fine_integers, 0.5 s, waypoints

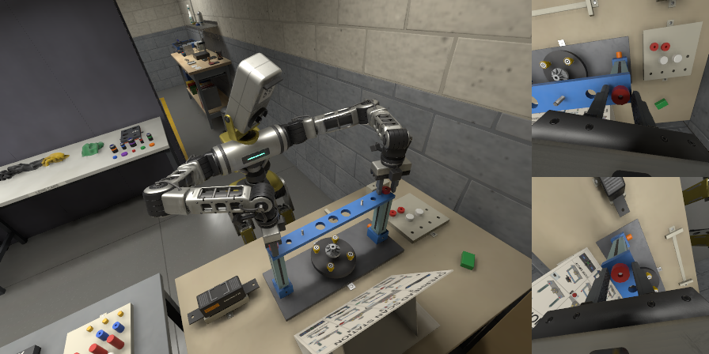R 453 -106 1046, 0 0 -100, -97 24 0, 39. L 449 344 1047, -1 0 -100, 34 94 0, 39. Base. Camera 907 -229 1685, -75 24 -61, 41 90 -16
45259,-10580,104635,19345,-24752,17,3946,44917,34433,104681,-5450,-30884,-14,3926,0,0,0

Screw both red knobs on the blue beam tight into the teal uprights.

45258,-10608,104655,29393,-11064,1,3946,44885,34440,104693,11129,-29345,9,3926,-16,-5,2
